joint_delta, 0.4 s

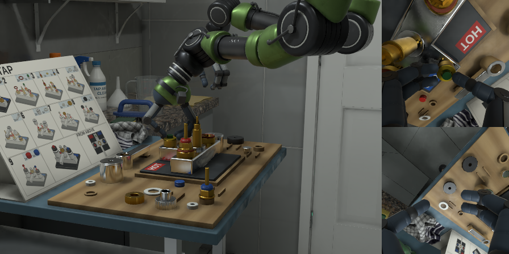R joints 6 6 100 -23 -72 -145, 548 -314 164, 0 0 -100, -75 66 0, 47, tips 0 -33 130, 12 32 130, -12 32 131. L joints -34 16 72 -40 -73 -105, 546 -4 79, 3 1 -100, 83 56 4, 21, tips 0 19 128, 12 -19 131, -12 -19 131. Torso joints 821. Base. Camera 52 1174 379, 34 -92 -21, -94 -35 0

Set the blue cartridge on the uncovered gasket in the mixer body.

R500500501500500500501t500500500i500500500m500500500 L505473611515440439514t500508501i500493499m500493499 B500500500
